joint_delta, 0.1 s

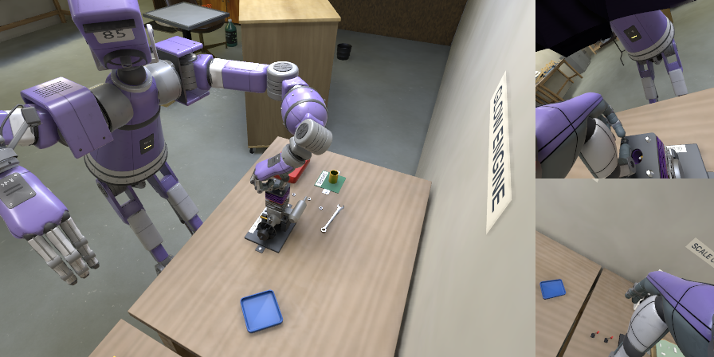R joints 29 113 20 105 105 -71 23, 447 -381 385, 0 0 -100, 100 0 0, 96, tips 15 -12 123, 21 106 124, 4 106 125, -13 107 122. L joints 115 29 -91 74 127 -94 -98, 479 85 157, 0 0 -100, 81 59 0, 4, tips 18 -33 107, 18 -61 108, 6 -44 74, -10 -40 66. Torso joints 441. Base. Camera 876 -425 796, -46 58 -68, 79 61 -1

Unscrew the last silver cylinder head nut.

R499499500499500500499500 L502498498500497501504499t500498500i500502500m500500500r500500499 B500500500
